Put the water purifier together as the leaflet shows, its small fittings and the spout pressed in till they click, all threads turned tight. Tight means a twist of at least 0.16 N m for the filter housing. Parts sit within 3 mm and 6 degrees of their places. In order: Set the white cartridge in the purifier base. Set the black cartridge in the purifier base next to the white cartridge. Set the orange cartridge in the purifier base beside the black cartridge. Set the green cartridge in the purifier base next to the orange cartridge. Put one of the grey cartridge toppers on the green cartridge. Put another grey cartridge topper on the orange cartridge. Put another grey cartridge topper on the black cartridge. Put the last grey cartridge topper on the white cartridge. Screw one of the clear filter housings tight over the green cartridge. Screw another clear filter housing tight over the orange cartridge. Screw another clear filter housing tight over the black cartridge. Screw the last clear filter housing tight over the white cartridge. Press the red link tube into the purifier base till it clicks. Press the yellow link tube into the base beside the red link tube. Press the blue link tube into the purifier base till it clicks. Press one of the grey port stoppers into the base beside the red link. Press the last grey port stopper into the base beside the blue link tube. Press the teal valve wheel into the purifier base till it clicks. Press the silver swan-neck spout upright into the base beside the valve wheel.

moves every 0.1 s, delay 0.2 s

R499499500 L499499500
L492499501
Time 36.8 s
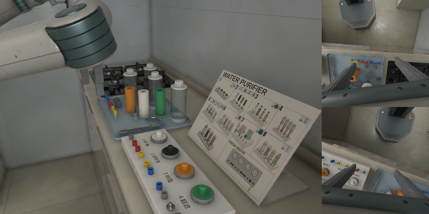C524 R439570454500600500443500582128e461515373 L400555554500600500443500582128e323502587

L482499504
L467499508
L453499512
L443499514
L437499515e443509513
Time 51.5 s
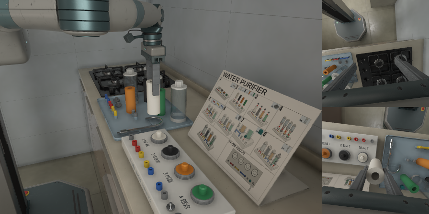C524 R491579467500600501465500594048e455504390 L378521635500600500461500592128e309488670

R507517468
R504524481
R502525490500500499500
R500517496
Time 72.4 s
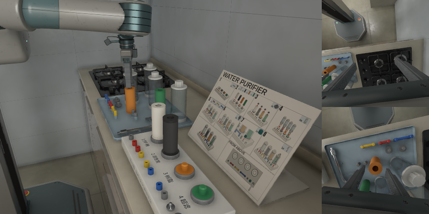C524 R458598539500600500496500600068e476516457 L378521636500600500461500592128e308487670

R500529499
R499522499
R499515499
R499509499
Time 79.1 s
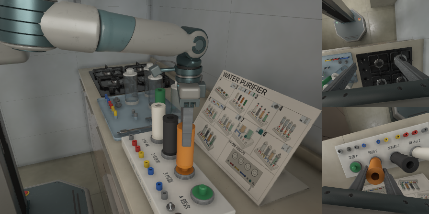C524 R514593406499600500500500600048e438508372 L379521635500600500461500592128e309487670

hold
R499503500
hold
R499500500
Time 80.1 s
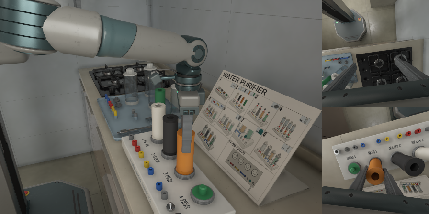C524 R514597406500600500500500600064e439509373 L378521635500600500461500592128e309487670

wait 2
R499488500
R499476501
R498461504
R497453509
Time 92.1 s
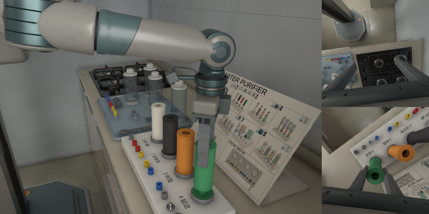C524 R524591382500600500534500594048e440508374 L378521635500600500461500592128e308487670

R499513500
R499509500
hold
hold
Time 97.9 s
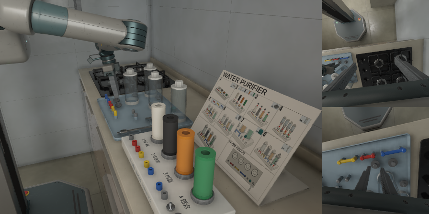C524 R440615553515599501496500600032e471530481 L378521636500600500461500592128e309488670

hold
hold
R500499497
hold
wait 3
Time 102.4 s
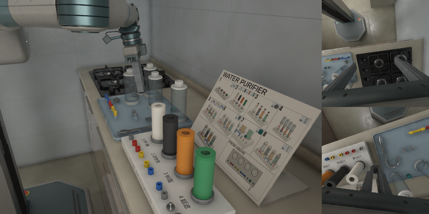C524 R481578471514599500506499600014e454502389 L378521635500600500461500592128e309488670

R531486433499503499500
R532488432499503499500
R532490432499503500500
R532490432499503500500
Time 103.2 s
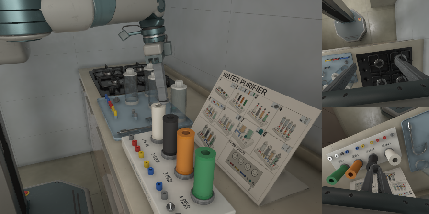C524 R503570426514599499512500599014e433503368 L378521635500600500461500592128e309488670

R531490433499503499500e491498495
R532490432499503500500e495496498
R532491433
R531493435499502499500
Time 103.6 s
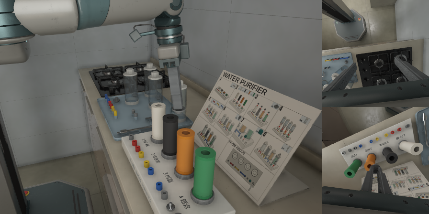C524 R512568408513599499515499599014e429503365 L378521635500600500461500592128e309487670

R528497440499502499500
R523507451499502499500
R517518463
R511525477
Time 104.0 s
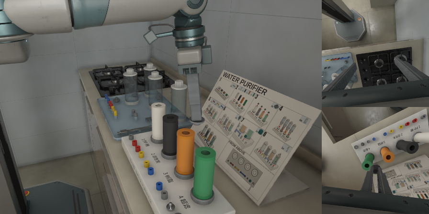C524 R522568386513599499517499599014e430503366 L378521635500600500461500592128e309488670

R506527488
R502519495
hold
hold
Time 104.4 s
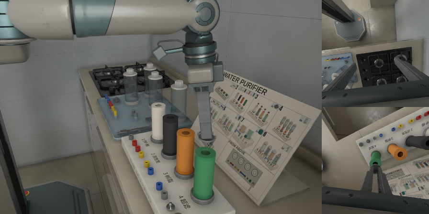C524 R525575382513599498517500599014e432504367 L379521635500600500461500592128e309488670

hold
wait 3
R499499502
R498498502
R498498502
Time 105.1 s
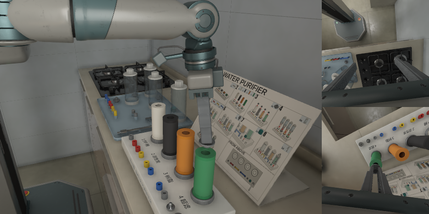C524 R525576382514599498517500599014e432504367 L379521635500600500461500592128e309488670

hold
hold
R499503501
R499507500
R499511500
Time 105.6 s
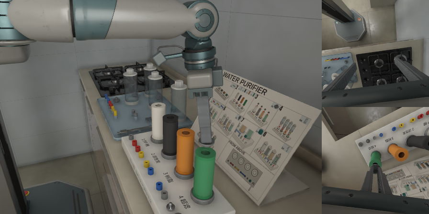C524 R524576382514599498517500599014e431504367 L378521635500600500461500592128e309488670

R498512500
R498512500
R498512500
R499510500
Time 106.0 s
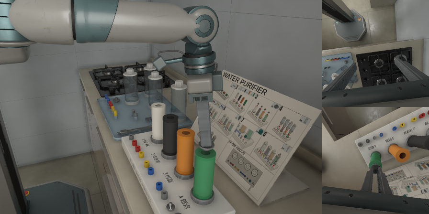C524 R524580382514599498517500599014e432505367 L379521635500600500461500592128e309488670

R499508501
R499505501
hold
hold
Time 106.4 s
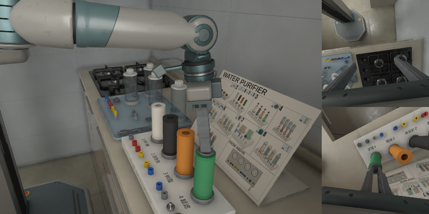C524 R524583382514599498517500599014e432506367 L378521635500600500461500592128e309488670

hold
R499501500500500500516
hold
hold
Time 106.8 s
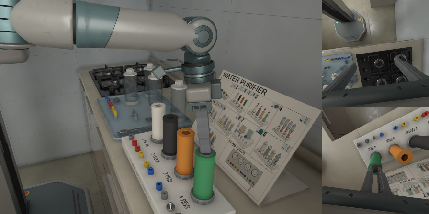C524 R524583382514599498517500599026e432506367 L378521635500600500461500592128e309488670

hold
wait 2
R498487501
R498476502
R498463507
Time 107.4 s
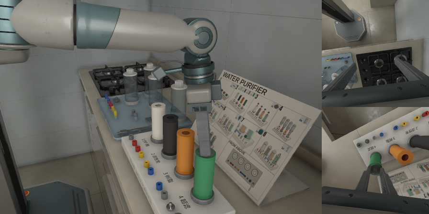C524 R524582382514599498517500599030e432506367 L379521635500600500461500592128e309488670

R497459513500500500503
R495465527
R492476542500500501500e508492507
R490487557500500502500e513493510
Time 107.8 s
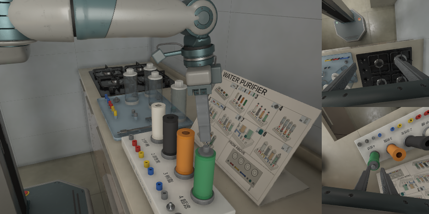C524 R524571387514599498517500599033e431504367 L378521635500600500461500592128e309488670

R488495566500500503500e518493514
R487500571501499503500
R486501572501499504500
R486502572
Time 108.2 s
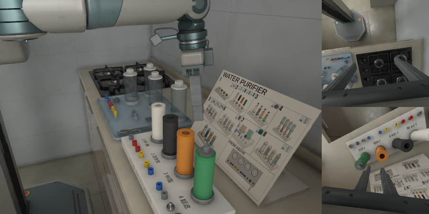C524 R521569405512599498517500599033e436502370 L379521635500600500461500592128e309488670

R486502572501500504500
R486502573501500504500
R486502574e531495531
R486502574501499503500e531493534
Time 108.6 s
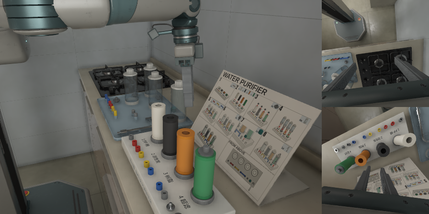C524 R517570428508600498517501599033e444501377 L378521635500600500461500592128e309488670

R486502573501499503500
R486502572501499504500
R487501572
R487502572501500504500
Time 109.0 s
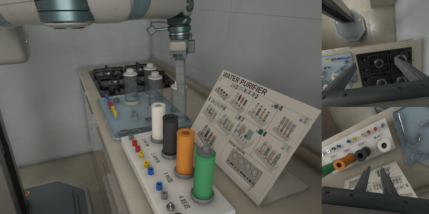C524 R513571451505600499516501599033e454499388 L378521635500600500461500592128e309488670

R487503573501500503500
R487502573502500503500
R486502573502499503500e528498554
R486502572501499503500
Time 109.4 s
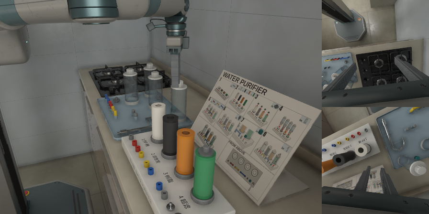C524 R509572475501600499516501599033e463499403 L378521635500600500461500592128e309488670

R486502572501499503500
R487502572501500503500
R487502572501500503500
R487502572501500503500
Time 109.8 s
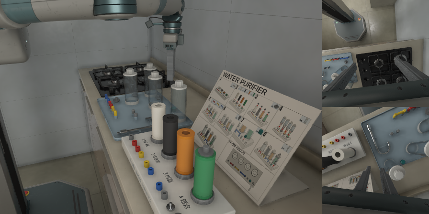C524 R505573498497600500515501599033e471499421 L378521636500600500461500592128e309488670

R486502572501499503500e513501565
R486502572501499503500
R487502572501499503500
R487502572501500503500
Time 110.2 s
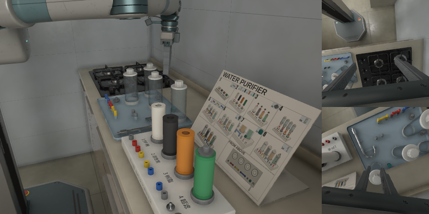C524 R501574521493600500514501599033e476499441 L378521636500600500461500592128e309488670

R487502572502500503500
R486503572502500503500
R487504571502500503500
R487510568501499503500
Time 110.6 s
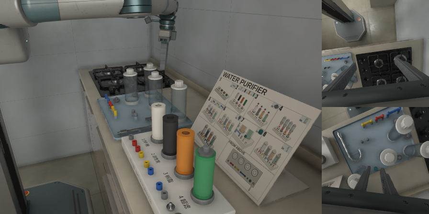C524 R497575547489599501514500599033e476501463 L378521636500600500461500592128e309488670

R488518564
R489533555501499502500
R491547545501500501500
R494559534
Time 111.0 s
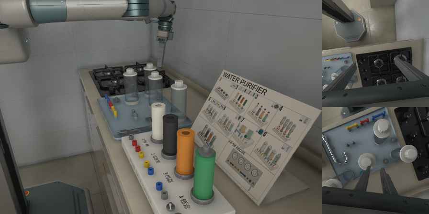C524 R494580566486599501513501599033e472506485 L378521636500600500461500592128e309487670

R496565525
R497566519
R497563514
R497552509
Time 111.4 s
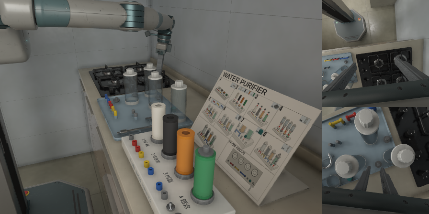C524 R492602577485599501514501599033e467518498 L378521636500600500461500592128e309487670

R498539505
R499523501
R499511500
hold
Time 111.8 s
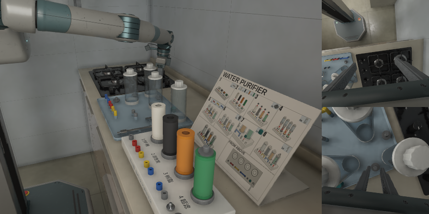C524 R492615579485599502514500599033e462527504 L378521636500600500461500592128e309487670

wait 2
R499499498
hold
R499503498
R499509498
R499517498
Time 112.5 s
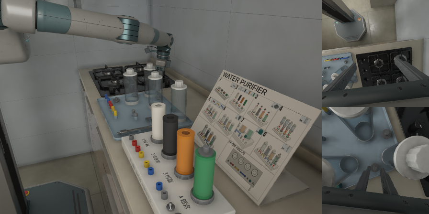C524 R492616579486599502514500599033e462528504 L378521636500600500461500592128e309487670

R499522498
R499523498
R499519498
R499513498
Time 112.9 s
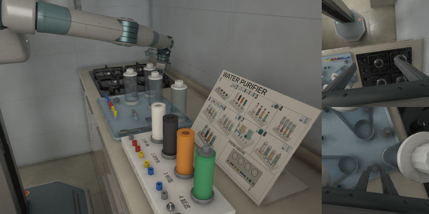C524 R492621579485599502514500599033e460532506 L378521636500600500461500592128e309487670

hold
hold
hold
R499499499500500500467
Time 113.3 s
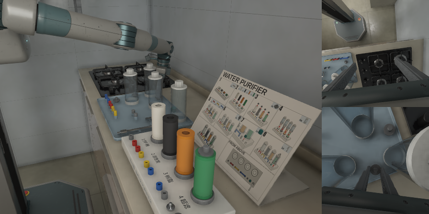C524 R492626579485599502514500599033e459534507 L378521636500600500461500592128e309487670

hold
hold
hold
hold
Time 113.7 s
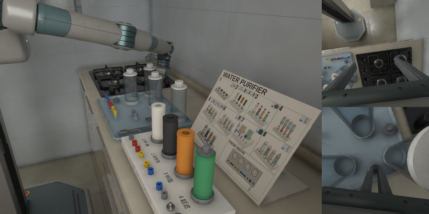C524 R492626579485599502514500599014e458534508 L378521636500600500461500592128e309487670

hold
hold
hold
R499499496
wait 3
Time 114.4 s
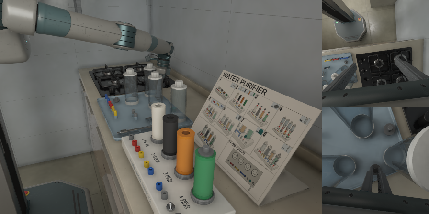C524 R492626578485599502514500599014e459534507 L378521636500600500461500592128e309487670

hold
R499488497
R499475497
R500457495
R499444492501500501500
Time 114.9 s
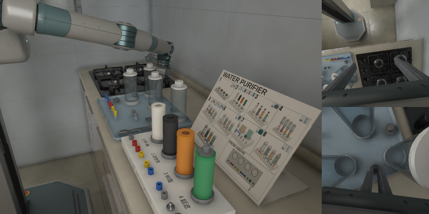C524 R492625578485599502514500599014e460532506 L378521636500600500461500592128e309487670

R500435487
R501430483e520457475
R501429479
R502429477
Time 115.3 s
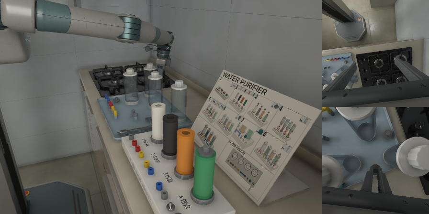C524 R492608576486599503514499599014e467521497 L378521636500600500461500592128e309487670

R502430475
R502432473
R503441466
R504452458
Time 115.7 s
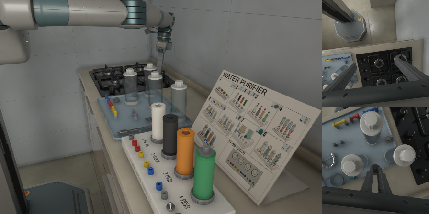C524 R493585569485599503514499599014e472507487 L378521636500600500461500592128e309488670

R506468446
R507480437
R508489430
R509494427
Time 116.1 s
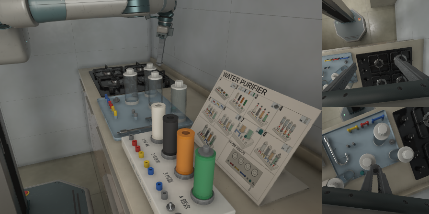C524 R495571556485599503514499599014e475500471 L378521636500600500461500592128e309488670

R508496426499501500500
R508496426e498496436
R508496426
R509497426
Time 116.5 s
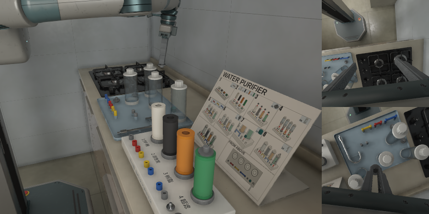C524 R498569533485599503514499599014e477499449 L378521636500600500461500592128e309488670

R509497426
R509497426
R509496427500501500500
R508497426e483499446
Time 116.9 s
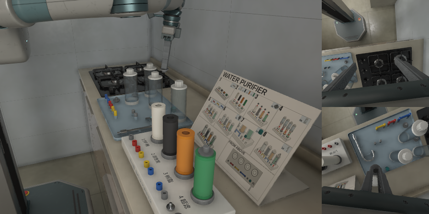C524 R501568508486599502515500599014e474498429 L378521636500600500461500592128e308488670

R508497426
R508497426
R508497427
R509497427
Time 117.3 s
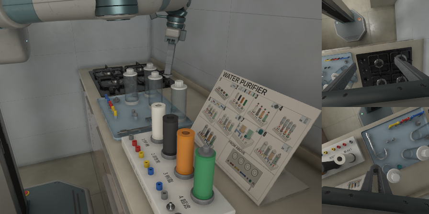C524 R504567484486599503516499599014e467498411 L378521636500600500461500592128e308488670

R509496427
R509496427499501500500
R508496427e476501464
R508497427e477499468
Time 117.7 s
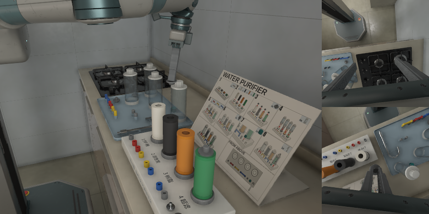C524 R507567464486599503516499599014e459500396 L378521635500600500461500592128e308488670

R508497427500501500500
R508497427
R508496427
R508497428
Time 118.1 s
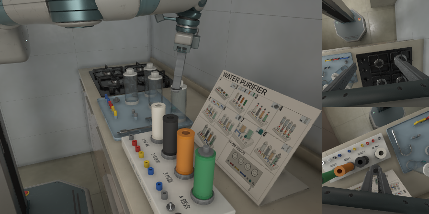C524 R511566438485599503517499599014e451500385 L378521635500600500461500592128e309488670

R508499430
R507503435
R505513447
R504523460
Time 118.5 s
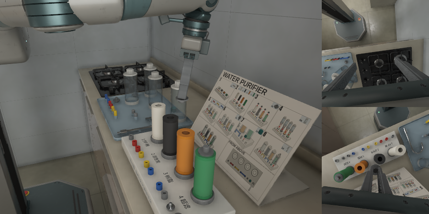C524 R513565419485599504517499599014e445501379 L378521635500600500461500592128e309488670

R502528476
R501528487
R500519494
R499510498
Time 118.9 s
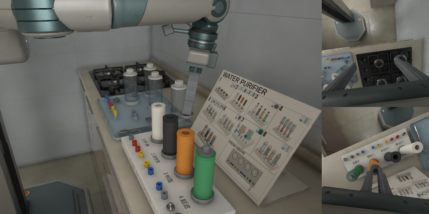C524 R515572406485599503517499599014e444504377 L378521635500600500461500592128e309488670

hold
hold
hold
hold
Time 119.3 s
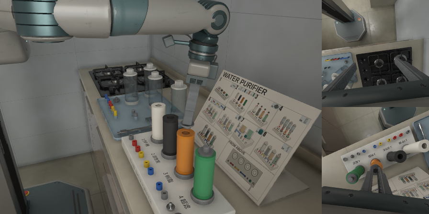C524 R515576405485599503517500599014e444504377 L379521635500600500461500592128e309488670

hold
R499499501
R498499502
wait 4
R499502502e502498503
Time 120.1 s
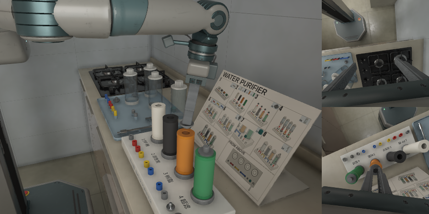C524 R515576406485599503517500599014e444504377 L378521635500600500461500592128e309488670

R498506503e502498503
R498510503
R498512502
R498512501
R498511500
